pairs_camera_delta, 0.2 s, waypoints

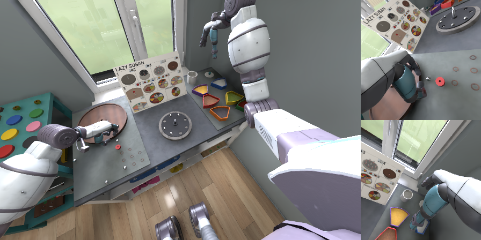R 160 -403 686, 1 56 83, -37 -77 52, 119, tips 21 -14 152, 30 130 154, 6 130 155. L -392 102 688, -1 56 83, -39 76 -51, 10, tips 24 -36 134, 26 -80 136, 9 -54 92. Base. Head -22 56. Camera 673, 0 -55 -83

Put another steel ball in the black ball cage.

R: position x=+0 y=+0 z=+0 thumb thumb_x=+0 thumb_y=+0 thumb_z=+0 | L: position x=+14 y=+11 z=+13 rotation rx=+0.0 ry=-0.2 rz=+0.0 grip=+1 thumb thumb_x=+0 thumb_y=+1 thumb_z=+0 index index_x=+0 index_y=+0 index_z=+0 middle middle_x=+0 middle_y=+0 middle_z=+0 | base forward=+0 left=+0 turn_left=+0.0 | head pan=+0.2 tilt=+0.0
